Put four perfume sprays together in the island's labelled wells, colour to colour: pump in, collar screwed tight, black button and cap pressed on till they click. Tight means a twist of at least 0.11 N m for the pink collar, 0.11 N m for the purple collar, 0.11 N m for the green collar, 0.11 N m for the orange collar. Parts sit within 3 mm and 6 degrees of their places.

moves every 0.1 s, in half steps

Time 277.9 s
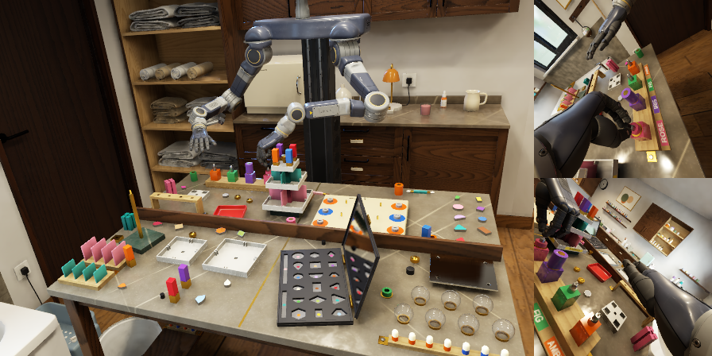C524 R421654663508588454515453413030t555604575i527643597m504653602r482645598l460623585e441622780 L485658645495600497600505500005t515463624i524443625m506444625r490458559l479460554e592609643

hold
hold
Lt500497499i500502499m500501499
Lt501500500i500501500m500501500
Lt500501500i500498500m500498500
Lt500503500i500497500m500497500
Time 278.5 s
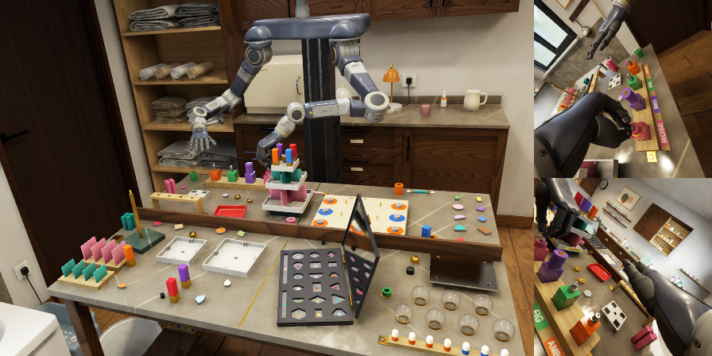C524 R421654663508588454515453413030t555604575i527643597m504653602r482645598l460623585e441622780 L485658645495600497600505500007t516465625i524442626m506443625r490458559l479460554e592609643

Lt500504500i500496500m500495500
Lt500507500i500493500m500493500r500500502l500500502
Lr500502503l500501502
Li499496500r500502503l501502503
Lr500502503l501502503
Lr500500502
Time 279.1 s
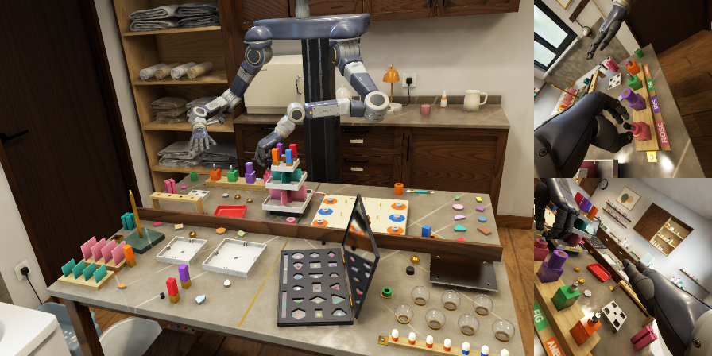C524 R421654663508588454515453413030t555604575i527643597m504653602r482645598l460623585e441622780 L485658645495600497600505500022t515472624i524435625m506435625r490461563l479462557e592609643

Lr500500502
Lr500500502l500499501
Lr500500502
Ll500499501
Lr500499501l500500501
R501484502 L501486502
R501460502 L503462501
R507438495 L513446495500498500500i500499500m500499500
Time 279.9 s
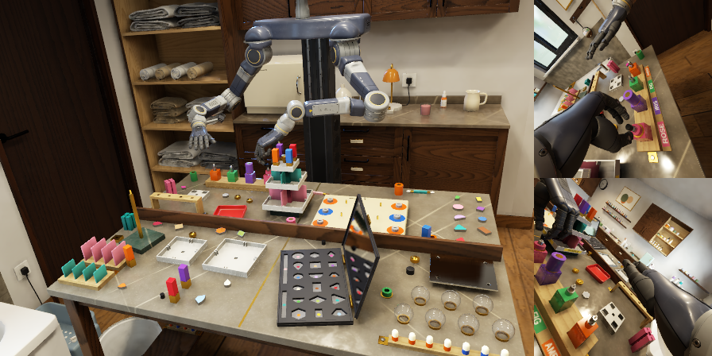C524 R420650663507588454515453413030t555604575i527643597m504653602r482645598l460623585e439621780 L485654645495600497600505500022t515472624i523435625m506435625r490460566l478461559e592608642

R513426484498504501500e463470500 L533446481499494498500e526472489
R523436466500514500500e460470489 L556460468500490500500t500502500i500498500m500497500e550474500
R534460442500522500500 L574480455500488500500i500498500
R543478427500526500500 L583492449500488500500t500504500i500497500m500497500
R548488425498528501500 L579496451500488500500
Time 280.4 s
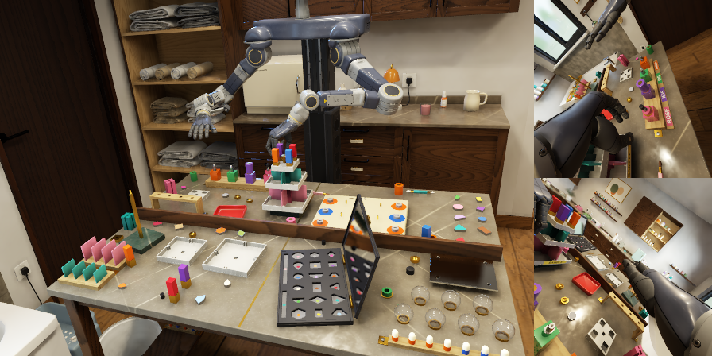C524 R427637651501589454502454411030t555604575i527643597m504653602r482645598l460623585e431617774 L500645636495600496599505509027t515474625i523432625m506432625r490460566l478461559e606603645

R547494426498530501500 L573496456500488500500i500498500m500498500
R553498432497532499500 L574496455500488500500t500502500i500498500m500498500e556486535
R563502438500534500500 L583496450499486498500e557482537
R576504448500536500500 L588496447499486498500t500503500i500497500m500497500e554484540
R586504461500538500500 L590496446500486500500t500501500i500499500m500499500e548488542
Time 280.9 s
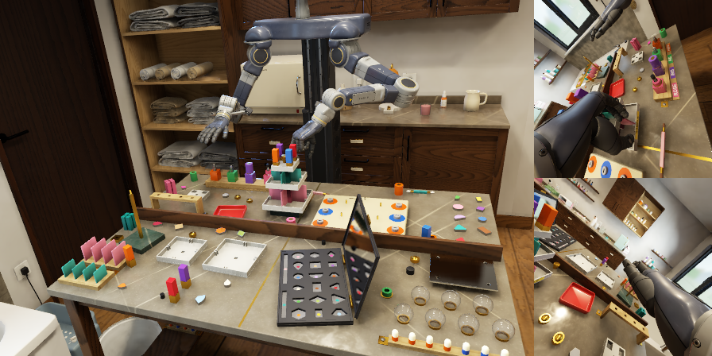C524 R442636632487588455476453415030t555604575i527643597m504653602r482645598l460623585e447632751 L522645622496600495598505521033t515477624i524429625m506429625r490460566l478461559e622600655

R596504476500538500500 L589496445500486500500t500503500i500497500m500497500e541490541
R604502488501538502500 L586496446500486500500t500501500i500499500m500499500e533490536
R601506498499536503500 L574494455500486500500t500503500i500497500m500497500
R594512501498532501500 L559496464499490498500
R574528501500524500500 L534498479499494498500
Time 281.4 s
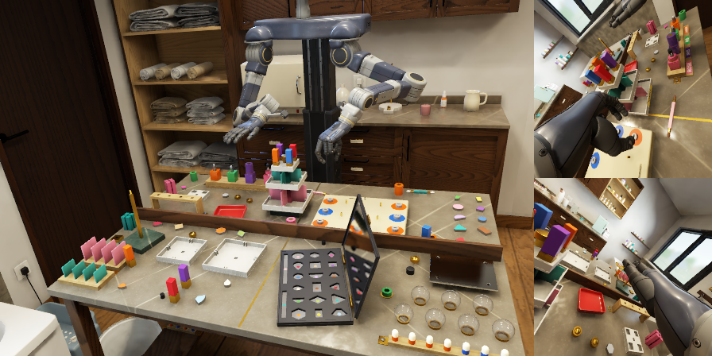C524 R469638629473588462449453428030t555604575i527643597m504653602r482645598l460623585e459634733 L544644608496600495594506533039t515480624i524426626m506426625r490460566l478461559e631598665

R551546502500516500500
R528566503500510500500e512502493 L499498503
R510580504
R502586504
R502588504
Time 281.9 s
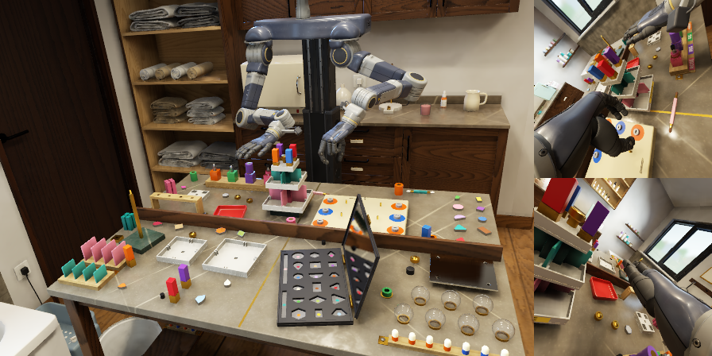C524 R476654629469588464443453433030t555604575i527643597m504653602r482645598l460623585e463635731 L545644607496600495594505534041t515481624i524425626m506425625r490460566l478461559e632598666

R501580502
R501568502
R499542503
R500514504
R500500504
